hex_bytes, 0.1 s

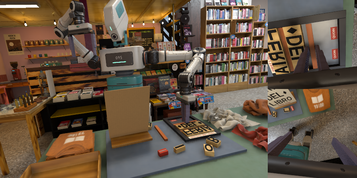R -295 -60 861, 0 100 0, -98 0 19, 128. L 282 379 782, 0 100 0, -21 0 98, 20. Base. Camera 423, -2 20 98, 100 8 0

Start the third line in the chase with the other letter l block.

8008008008008008000008038677F3800800800D7F800800800
